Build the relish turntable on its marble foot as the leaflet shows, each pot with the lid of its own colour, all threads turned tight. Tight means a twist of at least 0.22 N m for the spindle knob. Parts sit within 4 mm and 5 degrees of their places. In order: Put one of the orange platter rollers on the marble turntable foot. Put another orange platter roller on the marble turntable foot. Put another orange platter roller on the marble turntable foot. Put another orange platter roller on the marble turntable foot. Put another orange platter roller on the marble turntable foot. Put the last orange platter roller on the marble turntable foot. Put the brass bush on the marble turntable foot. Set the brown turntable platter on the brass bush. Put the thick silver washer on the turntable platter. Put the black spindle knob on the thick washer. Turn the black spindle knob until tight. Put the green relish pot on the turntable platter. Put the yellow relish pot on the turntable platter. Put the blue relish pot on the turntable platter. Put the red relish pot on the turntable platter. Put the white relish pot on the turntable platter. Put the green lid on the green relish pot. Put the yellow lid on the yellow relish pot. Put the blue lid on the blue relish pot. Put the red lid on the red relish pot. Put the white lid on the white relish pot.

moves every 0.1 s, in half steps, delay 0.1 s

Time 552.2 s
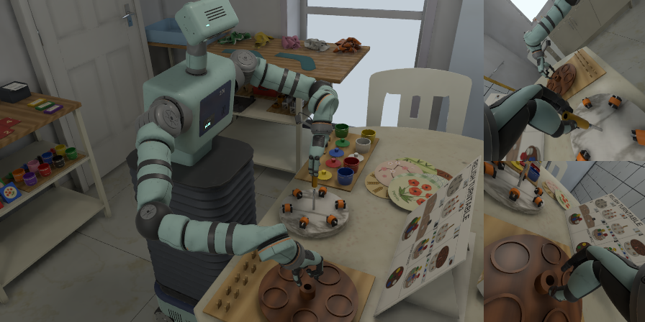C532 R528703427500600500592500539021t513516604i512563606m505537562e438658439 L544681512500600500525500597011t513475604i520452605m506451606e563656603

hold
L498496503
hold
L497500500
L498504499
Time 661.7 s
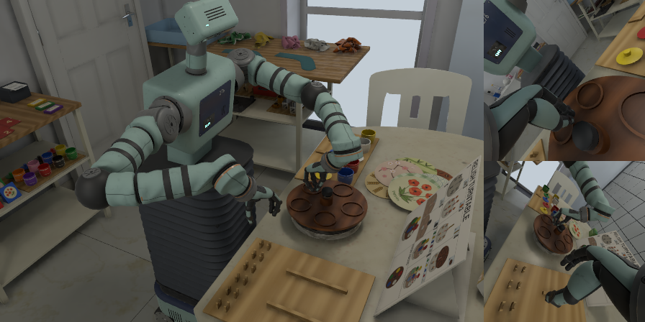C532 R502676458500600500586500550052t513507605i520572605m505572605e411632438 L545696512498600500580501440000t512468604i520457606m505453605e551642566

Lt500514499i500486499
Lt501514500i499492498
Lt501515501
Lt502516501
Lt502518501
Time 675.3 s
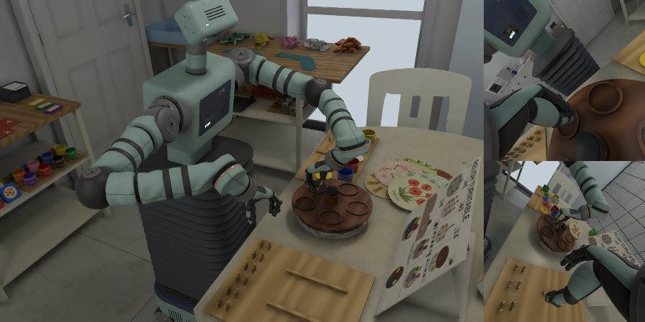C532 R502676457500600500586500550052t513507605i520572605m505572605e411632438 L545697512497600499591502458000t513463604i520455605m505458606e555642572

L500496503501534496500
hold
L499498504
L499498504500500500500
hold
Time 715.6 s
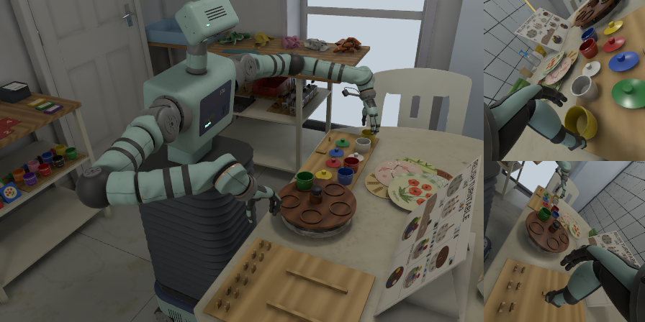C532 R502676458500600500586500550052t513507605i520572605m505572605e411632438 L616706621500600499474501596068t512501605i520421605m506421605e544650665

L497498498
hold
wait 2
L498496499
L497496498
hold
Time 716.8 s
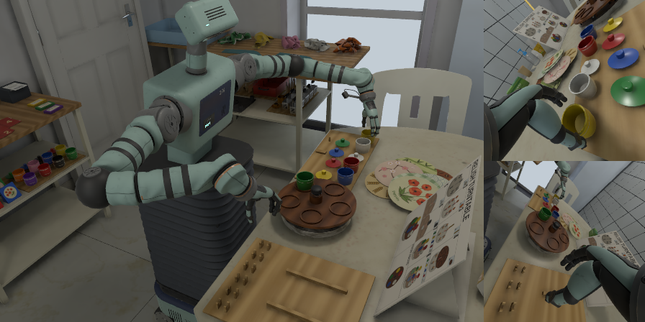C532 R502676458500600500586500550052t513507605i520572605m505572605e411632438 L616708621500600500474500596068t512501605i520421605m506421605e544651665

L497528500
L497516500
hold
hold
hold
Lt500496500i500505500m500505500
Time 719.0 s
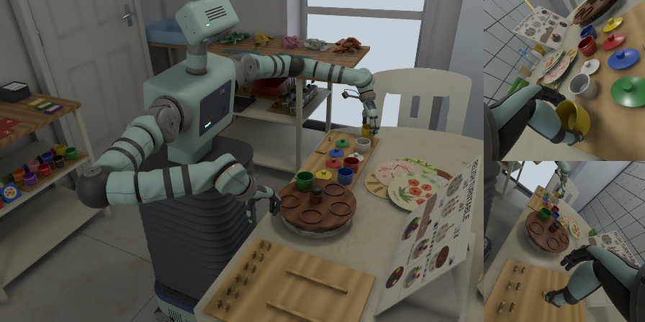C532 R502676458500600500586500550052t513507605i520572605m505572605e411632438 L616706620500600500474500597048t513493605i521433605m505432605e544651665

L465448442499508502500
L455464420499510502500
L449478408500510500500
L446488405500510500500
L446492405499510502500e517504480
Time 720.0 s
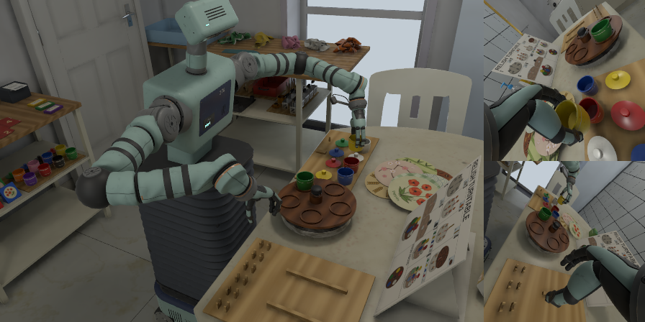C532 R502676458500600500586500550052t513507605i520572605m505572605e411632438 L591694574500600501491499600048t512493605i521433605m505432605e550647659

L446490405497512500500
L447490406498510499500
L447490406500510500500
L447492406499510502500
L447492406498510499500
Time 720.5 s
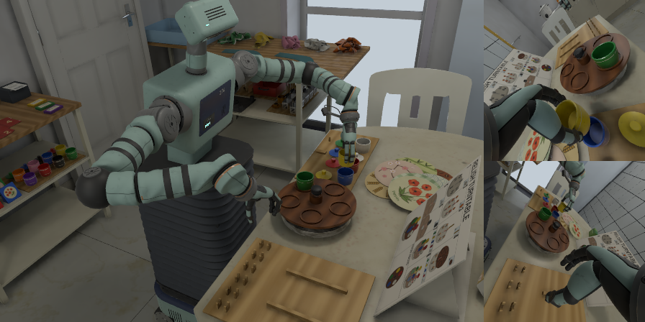C532 R502676458500600500586500550052t513507605i520572605m505572605e411632438 L576693548500600501502499600048t512493605i521433605m505432605e558652643

L448494409498510499500
L450500413499512502500
L458510429499510502500
L473522455498506499500
L485520479
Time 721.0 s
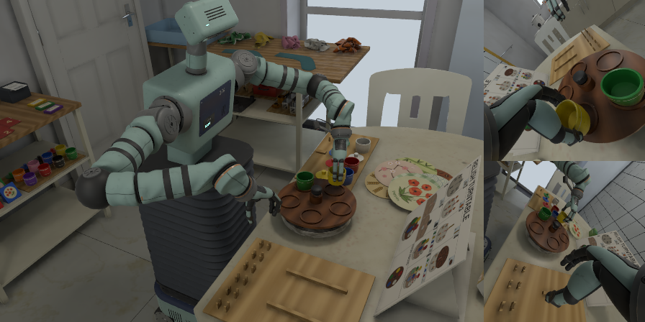C532 R502676457500600500586500550052t513507605i520572605m505572605e411632438 L563694525499600501511499599048t512493605i521433605m505432605e562657621

L495508496
hold
hold
hold
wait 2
L499496504
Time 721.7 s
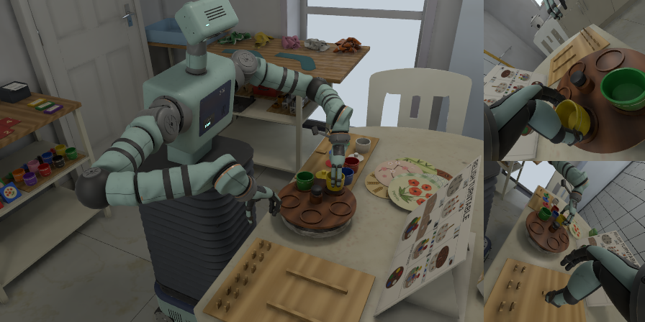C532 R502676458500600500586500550052t513507605i520572605m505572605e411632438 L563697523500600500511500599048t512493605i521433605m505432605e562659619

hold
hold
hold
L499504502
L498510499
L497514500
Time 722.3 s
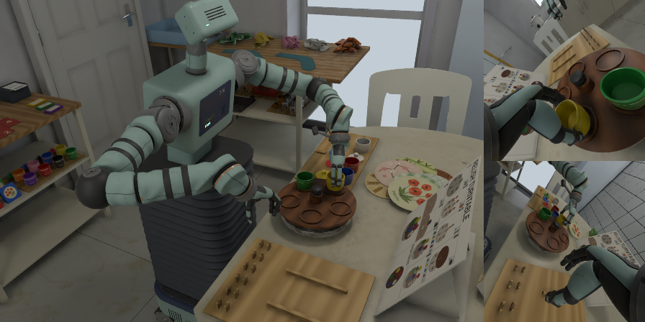C532 R502676458500600500586500550052t513507605i520572605m505572605e411632438 L563697523500600500511500599048t512493605i521433605m505432605e562660619

L499512502
L499506502
hold
hold
Lt500489499i499505500m501505499
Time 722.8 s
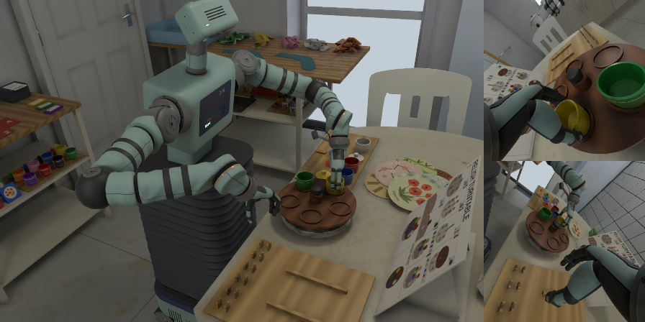C532 R502676458500600500586500550052t513507605i520572605m505572605e411632438 L562700523500600500511500599048t512493605i521433605m505432605e561661618

L500498503500498500500t500496500i500502500m500502500
Lt500501500i500499500m500499500
L499496502500496500500t500501500i500499500
Lt500502500i500498500m500498500
L499496502500498500500t500502500i500498500m500497500
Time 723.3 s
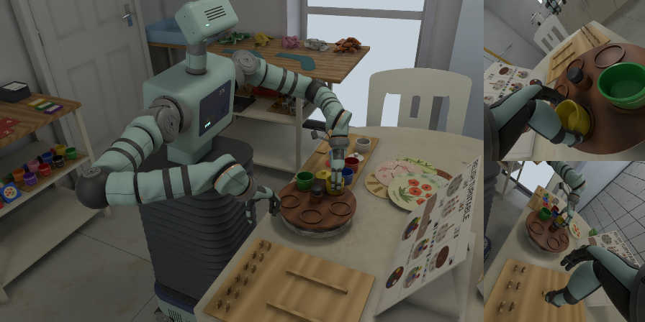C532 R502676458500600500586500550052t513507605i520572605m505572605e411632438 L563700523500600500509500600051t512495605i521431605m505431606e561661619

L499488502t500505500i500493500m500493500
L499474504t500507500i500490500m500491500
L499458504t500504500i499492500
L501448506
L505456516500498500500
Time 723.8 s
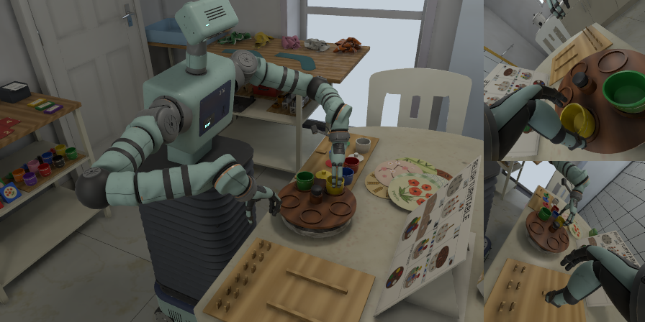C532 R502676458500600500586500550052t513507605i520572605m505572605e411632438 L563694523500600500509500600068t512501605i520421606m506421606e562658619

L515472533
L527492557500496500500e495498551
L539510578499494502500e486506569
L542522588499494502500
L542530585500494500500
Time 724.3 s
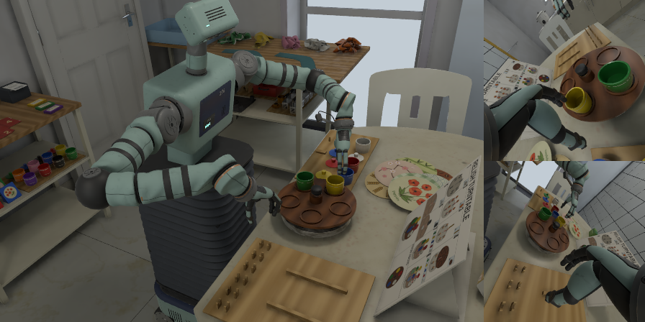C532 R502676458500600500586500550052t513507605i520572605m505572605e411632438 L570691537500600500505500600068t512501605i520420606m506421606e562655630

L536542576501494498500
L529552561501494498500
L519550539500494500500
L507540518
L501522506
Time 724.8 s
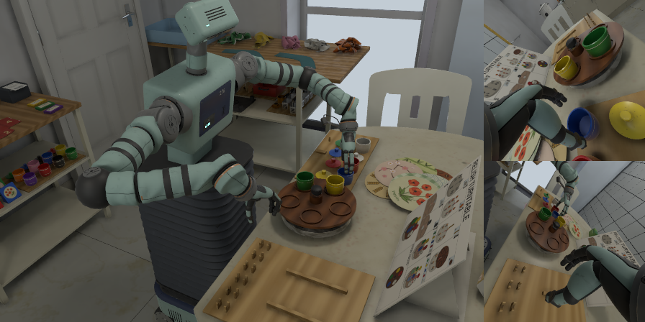C532 R502676458500600500586500550052t513507605i520572605m505572605e411632438 L578703553500600499500501600068t512501605i520420606m506421606e555658645

hold
hold
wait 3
L497496500
hold
hold
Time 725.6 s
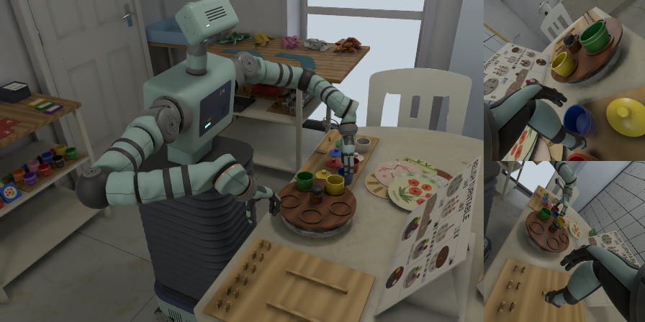C532 R502676458500600500586500550052t513507605i520572605m505572605e411632438 L578706553500600500499500600068t512501605i520420606m506421606e555659645

hold
L499512502t500498500i500501500m500501500
L499526502t501493501i500503501m500503500
L499532502t500498500i500501500m500501500
L499530502t500502500i500499500m500499500
L499516502
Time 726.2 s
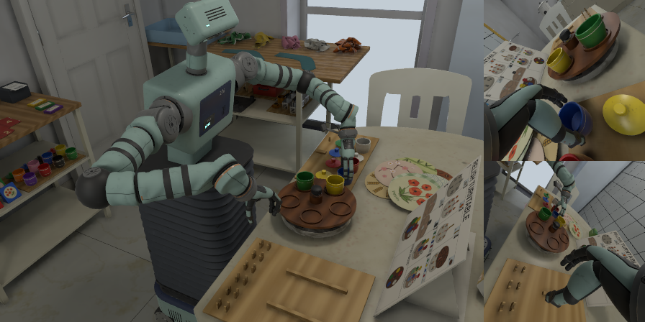C532 R502676458500600500586500550052t513507605i520572605m505572605e411632438 L578711553500600500499500600062t513497605i520422606m505422606e554662644

hold
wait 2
Lt500497500i500503500m500505500
hold
Li500503500
Lt500497500i500503500m500505500
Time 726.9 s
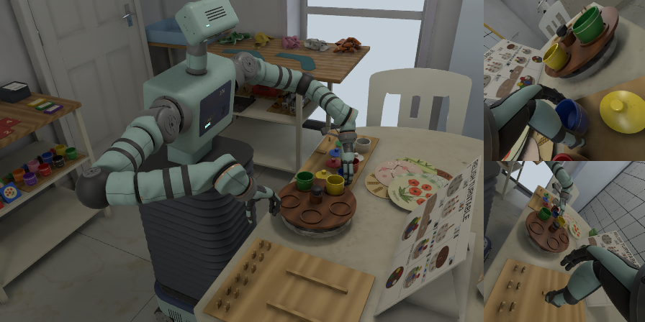C532 R502676458500600500586500550052t513507605i520572605m505572605e411632438 L578714553500600500499500600062t513498605i520423606m505424606e553663644

Lm500505500
Lt500498500i500503500m500505500
Lt500497500i500503500m500505500
Lm500505500
Li500503500m500503500
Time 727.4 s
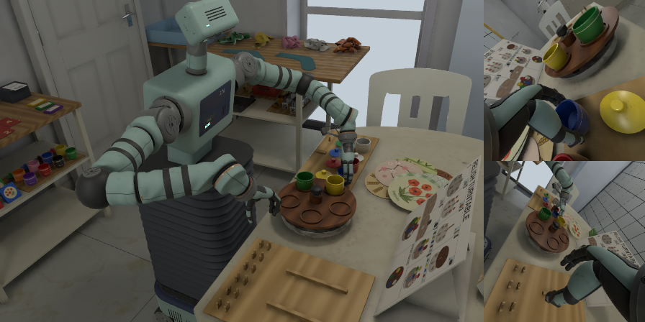C532 R502676458500600500586500550052t513507605i520572605m505572605e411632438 L578714553500600500499500600053t513495605i520427606m505431606e553663644

Lt500502500i500503500m500500499
Li500503500
Li500503500
Lt500502500i500504500
Li500505499
hold
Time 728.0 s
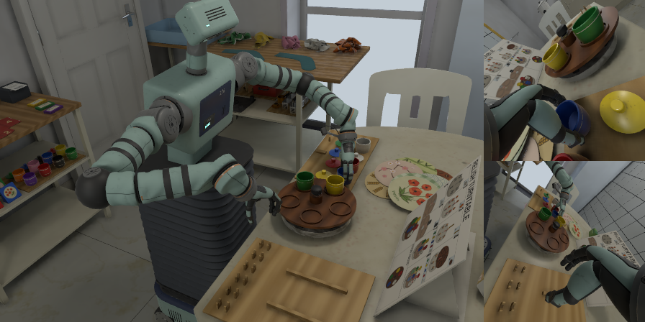C532 R502676458500600500586500550052t513507605i520572605m505572605e411632438 L578714553500600500499500600053t513497605i520433606m505432605e553663644

Lt500501500i500501500
Lt500495500i500501500m500502500
Lt501489500i500504499m500505499
Lt501486500i500506499m500506499
Li499507499
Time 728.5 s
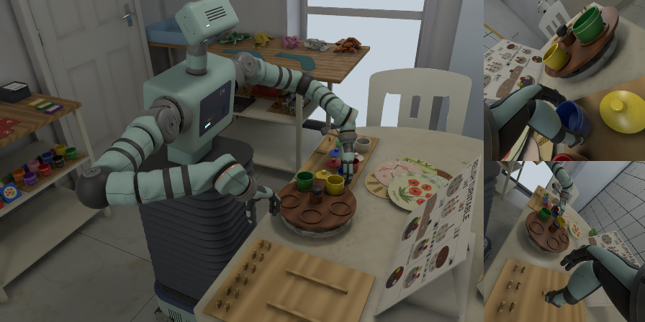C532 R502676458500600500586500550052t513507605i520572605m505572605e411632438 L578714553500600500499500600049t513496605i520435605m505434605e553663644

L497486500t500487499i499509499m500507499
L497466500
L494442498m500506499
L487418491500502500500
L469412477500508500500
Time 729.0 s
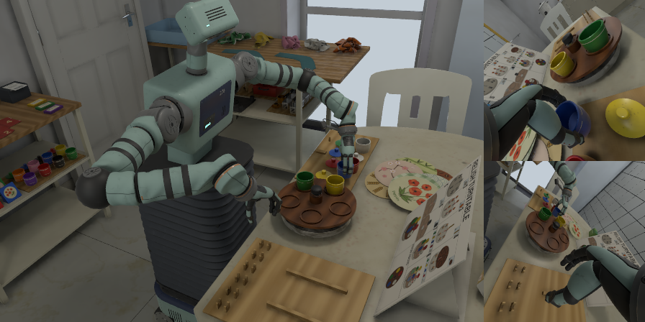C532 R502676458500600500586500550052t513507605i520572605m505572605e411632438 L577705553500600500500500600048t512496604i520436605m505435605e555660645

L450422463500512500500
L435438450500514500500
L425452443500516500500
L419464438500516500500
L417474437499516502500
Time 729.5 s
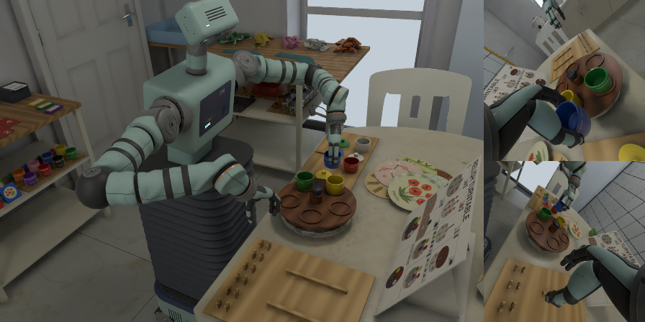C532 R502676458500600500586500550052t513507605i520572605m505572605e411632438 L561687540501600500512500599048t512496604i520436605m505435605e561652637

L416482438499516502500t502486500e511514424
L416486438500514500500
L416492436500514500500
L416500436499516502500
L423516443499516502500
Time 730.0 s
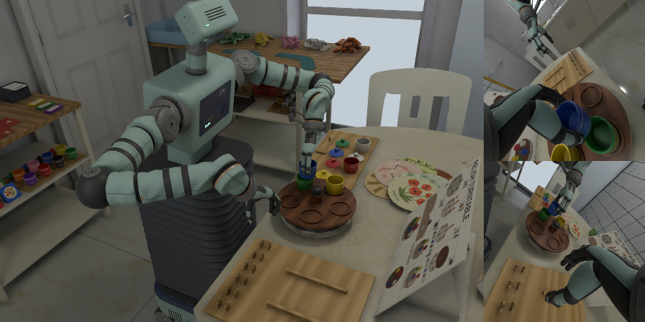C532 R502676458500600500586500550052t513507605i520572605m505572605e411632438 L540684524501600501525499597048t513496605i520436605m505435605e564654615

L434538451497514500500
L452548464497512500500
L475546484500508500500
L491534498500504500500
L498514503
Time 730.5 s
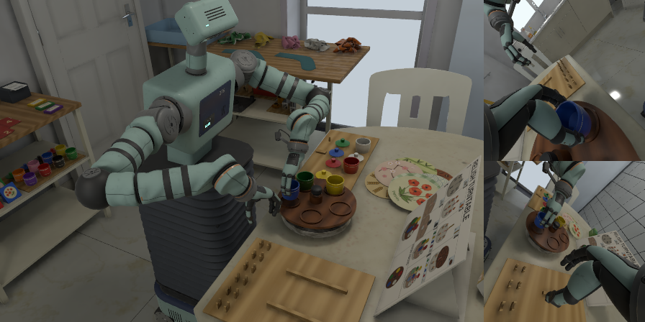C532 R502676457500600500586500550052t513507605i520572605m505572605e411632438 L525695512500600501536499593048t513496605i520436605m505435605e560662600

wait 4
L500496503
hold
L500496503
hold
hold
L497504498
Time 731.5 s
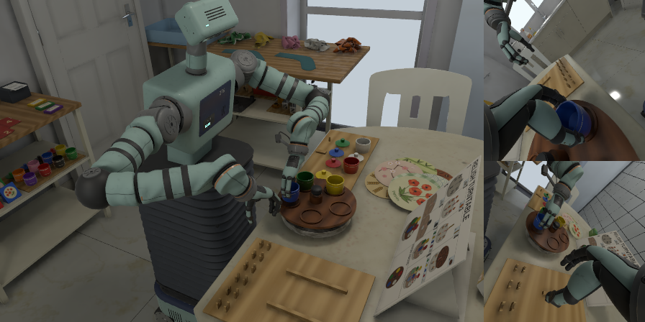C532 R502676458500600500586500550052t513507605i520572605m505572605e411632438 L525697512500600500537500593048t513496605i520436605m505435605e559663601

L496510495
L497512498e490520497
L497514500e490520500
hold
hold
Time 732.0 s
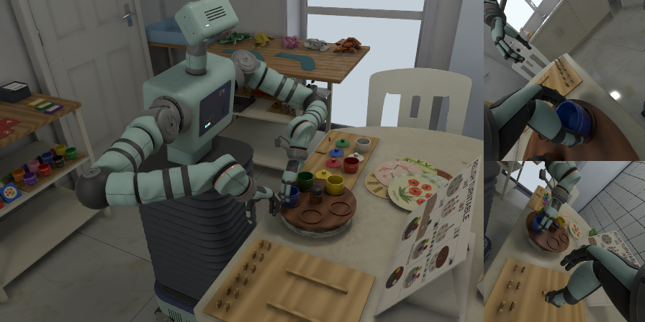C532 R502676458500600500586500550052t513507605i520572605m505572605e411632438 L525700511500600500537500593048t513496605i520436605m505435605e557666600

hold
L499498502t500490500i499506499m500504499
L499498502500498500500t500497500i500502500m500501500
Lt500501500i500499500m500499500
L499498504500496500500t500501500i500498500m500498500
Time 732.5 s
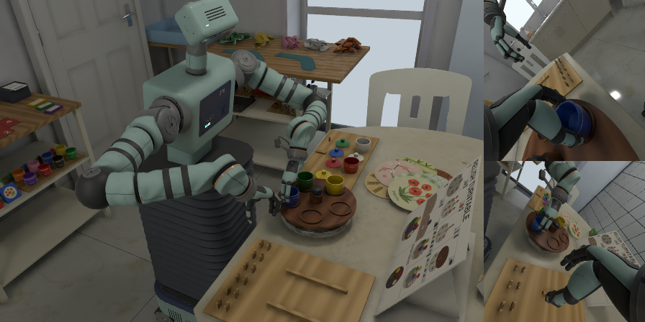C532 R502676458500600500586500550052t513507605i520572605m505572605e411632438 L525700511500600500536500593049t513497604i520436605m505435605e557667600

Lt500501500i500498500m500498500
L499496502498498499500t500502500i500498500m500497500
L499486502t500505500i500493500m500493500
L500472503t500507500i500487500m500488500
L500452503t500504500
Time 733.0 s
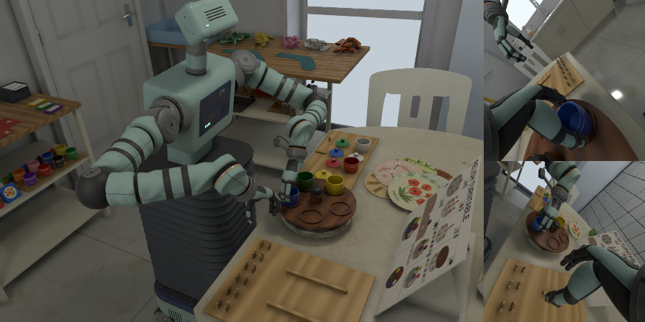C532 R502676458500600500586500550052t513507605i520572605m505572605e411632438 L525700511501600500534500594057t513500604i520432605m506430605e558666600

L502438507t501500500m500494500
L516444519499498502500t500497500
L533460537t500497500
L554480555502498501500
L569498568
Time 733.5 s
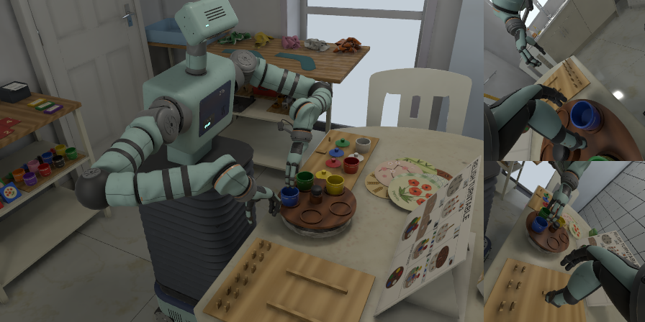C532 R502676457500600500586500550052t513507605i520572605m505572605e411632438 L530686516500600499533501594068t513501605i520421605m506421605e562658604

L571510572500496500500
L571516572e491506583
L571518572e488506578
L572518571501496498500
L572518571
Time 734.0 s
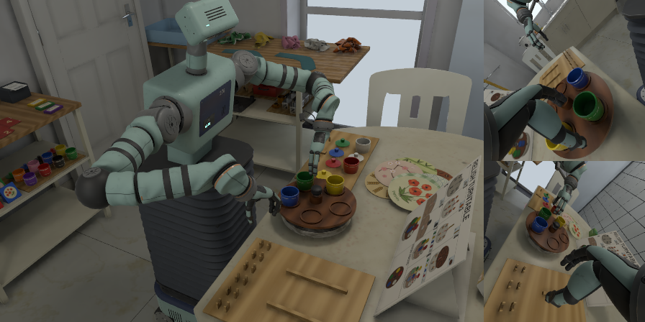C532 R502676458500600500586500550052t513507605i520572605m505572605e411632438 L550691535500600499531501595068t513501605i520421605m506421605e562657627

L571518572502496501500
L571518572
L572518571501498498500
L572518571501498498500
L569520571500496500500
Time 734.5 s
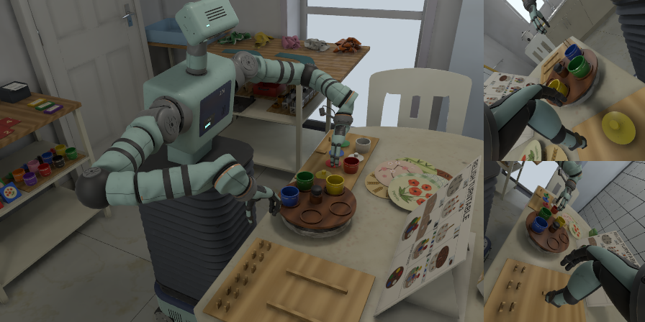C532 R502676458500600500586500550052t513507605i520572605m505572605e411632438 L571696555500600500528500596068t513501605i520421605m506421605e557654644

L567524567
L561528559501498498500
L541532542501498498500
L522532524501498498500
L507520510
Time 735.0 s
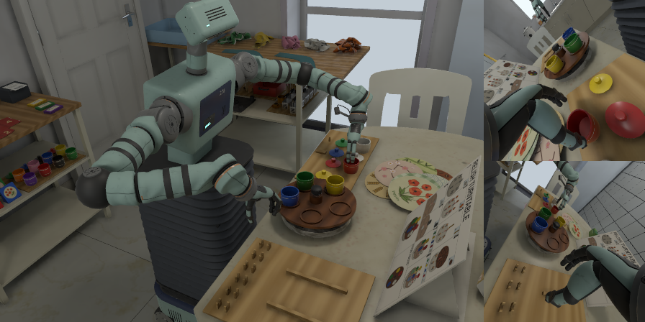C532 R502676458500600500586500550052t513507605i520572605m505572605e411632438 L587704570500600499526501597068t513501605i520421605m506421605e553655651

hold
hold
hold
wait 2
L497496498
hold
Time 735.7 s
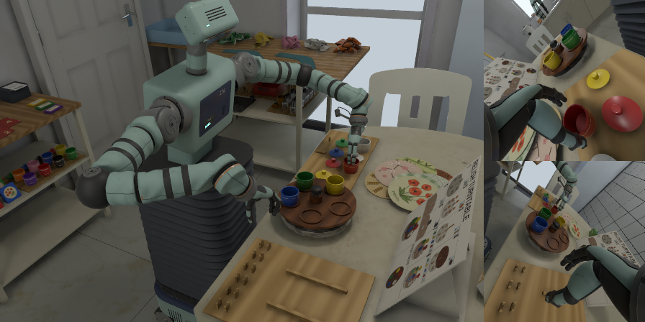C532 R502676458500600500586500550052t513507605i520572605m505572605e411632438 L587706570500600500525500597068t513501605i520421605m506421605e553656651

hold
hold
L499512502
L499526502
L499530502
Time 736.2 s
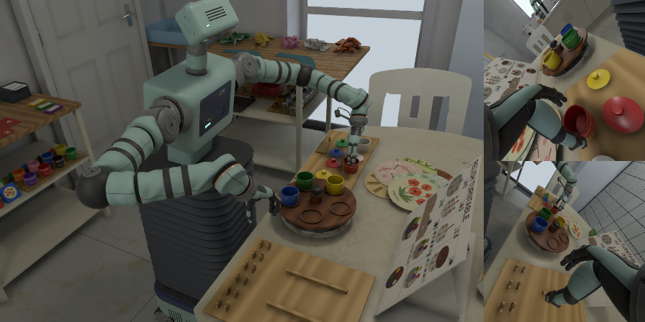C532 R502676458500600500586500550052t513507605i520572605m505572605e411632438 L587706570500600500525500597068t513501605i520421605m506421605e553657650

L499528502
L496516502
hold
L499498502
hold
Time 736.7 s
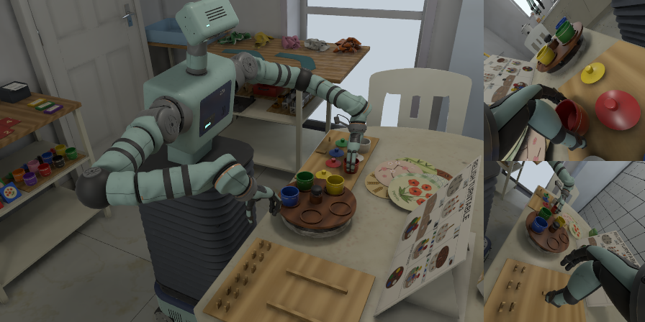C532 R502676458500600500586500550052t513507605i520572605m505572605e411632438 L587714570500600500525500597068t513501605i520421605m506421605e552660649

Lt500497500i500503500m500503500
Lt500495500i500506500m500505500
Lm500505500
Lt500495500i500506500m500505500
Lt500495500i500506500m500505500
Lt500495500i500506500m500505500
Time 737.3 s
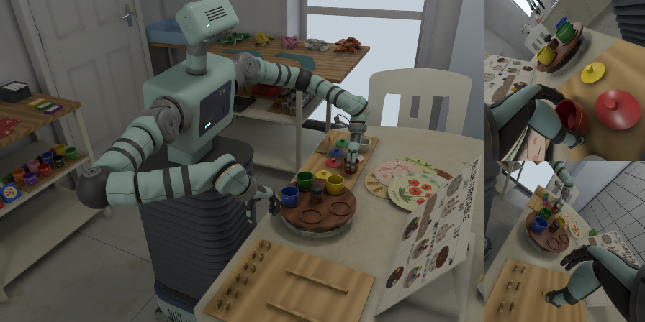C532 R502676458500600500586500550052t513507605i520572605m505572605e411632438 L587714570500600500525500597057t513496605i520427605m506426605e552660649

Lt500496500i500505500m500505500
Lt500501500i499500500m500505500
Lt500498500i500501500m500501500
Lt500491500i500503500m500502500
Lt500485499i500506500m500504499
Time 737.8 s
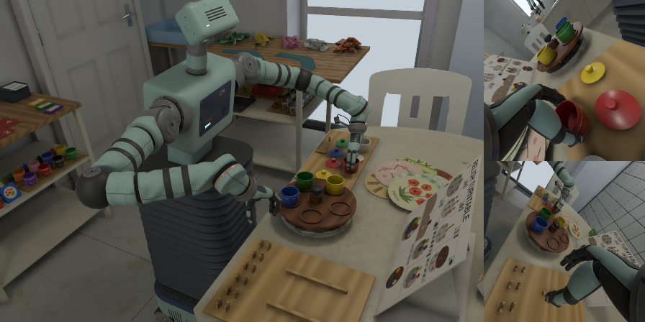C532 R502676458500600500586500550052t513507605i520572605m505572605e411632438 L587714570500600500525500597050t513494605i520431605m506431605e552660649

Lt500485499i499507500m500505499
L497492500t501485499i499508500m500507499
L498476499i499508499
L496454495
L489430477i499508499
L482418457
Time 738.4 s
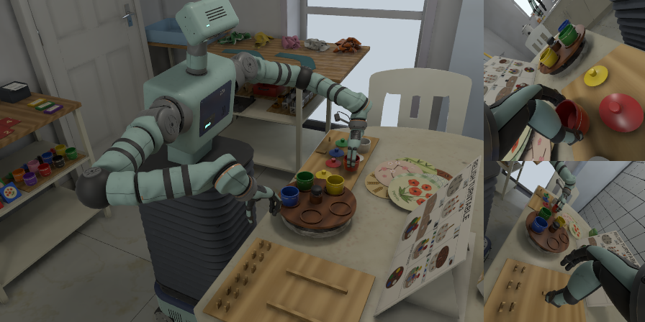C532 R502676458500600500586500550052t513507605i520572605m505572605e411632438 L587709569500600500525500597048t513492605i520432605m506431605e553658650

L476424435
L472438417
L467452406
L465464402
L464472401
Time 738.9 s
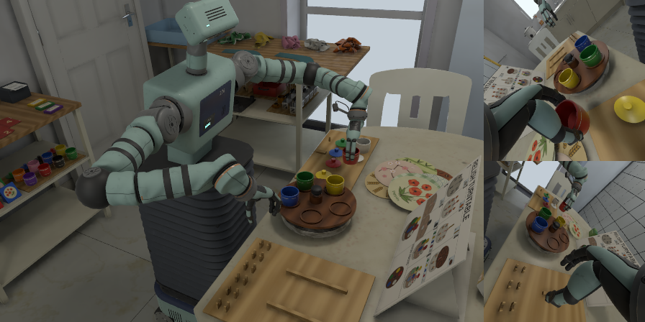C532 R502676458500600500586500550052t513507605i520572605m505572605e411632438 L580691550500600500525500597048t513492605i520432605m506431605e560652639

L462476400
L462478400
L463482398
L463488398497498500500
L464500401
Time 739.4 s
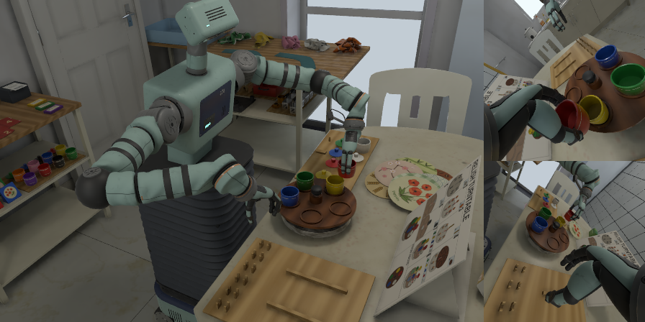C532 R502676458500600500586500550052t513507605i520572605m505572605e411632438 L571686525500600501525499597048t513492605i520432605m506431605e565651614

L468522412
L473540428498500499500
L483548455
L493544482
L498526499
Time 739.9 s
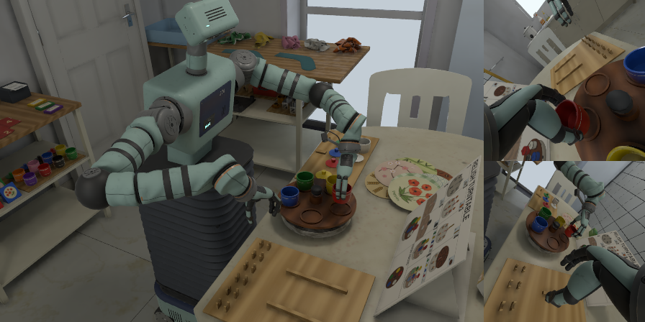C532 R502676457500600500586500550052t513507605i520572605m505572605e411632438 L562693499500600500525500597048t513492605i520432605m506431605e561655594

L498508503
hold
hold
L500496503
hold
L501496506
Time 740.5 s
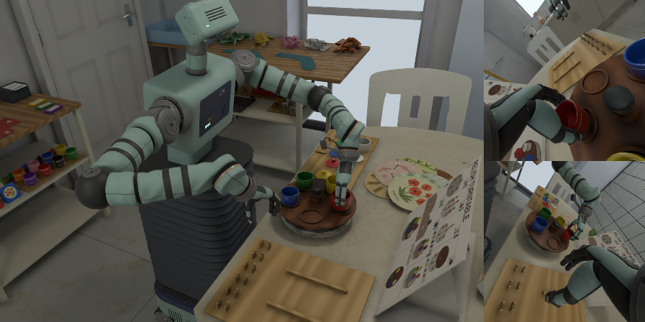C532 R502676458500600500586500550052t513507605i520572605m505572605e410632438 L562697499500600500525500597048t513492605i520432605m506431605e560657593

L501496506
hold
L500496503
hold
hold
L498504503
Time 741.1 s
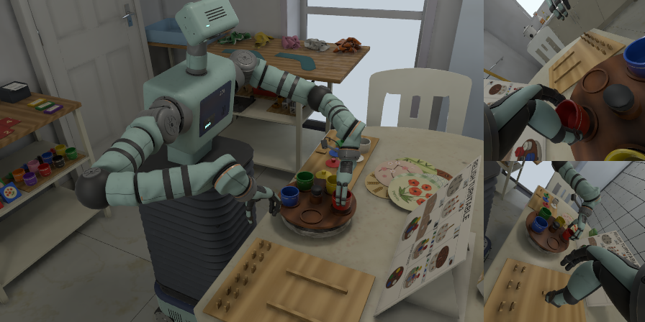C532 R502676458500600500586500550052t513507605i520572605m505572605e410632438 L563697499500600500525500597048t513492605i520432605m506431605e560657593

L496510502
L497514500
L499512502
hold
L498498503
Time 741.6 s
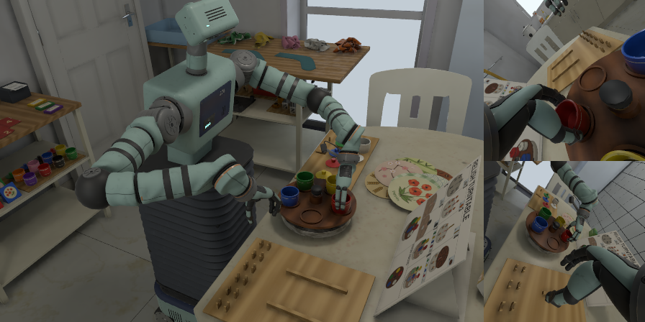C532 R502676458500600500586500550052t513507605i520572605m505572605e410632438 L562700499500600500525500597048t513492605i520432605m506431605e560659593

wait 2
L500496503
hold
Lt500493500i499504500m500503500
L499498502500498500500t501500500i500501500m500501500
L499498502500496500500t500501500i500499500m500499500
